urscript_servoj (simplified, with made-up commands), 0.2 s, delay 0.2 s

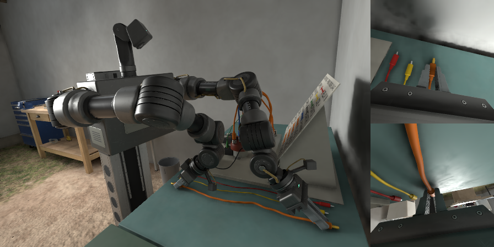R joints 96 -9 -123 97 -52 47 5, 281 -3 816, -69 -14 -70, 20 -98 0, 14. L joints 93 -1 -125 69 -53 -30 -7, 730 87 816, 69 14 -71, 19 -98 0, 14. Torso joints 662. Base. Camera 784 -455 1237, -67 69 -26, 73 67 -9
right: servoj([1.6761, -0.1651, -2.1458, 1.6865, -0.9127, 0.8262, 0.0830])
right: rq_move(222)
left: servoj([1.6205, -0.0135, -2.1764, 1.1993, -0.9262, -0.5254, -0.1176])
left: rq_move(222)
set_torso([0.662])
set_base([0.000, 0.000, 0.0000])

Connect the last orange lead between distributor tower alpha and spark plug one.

right: servoj([1.8032, -0.0974, -2.0085, 1.8377, -0.9372, 0.7682, 0.2180])
right: rq_move(255)
left: servoj([1.7359, 0.0091, -2.0426, 1.2384, -1.1288, -0.3013, -0.0774])
left: rq_move(255)
set_base([0.000, 0.000, 0.0006])
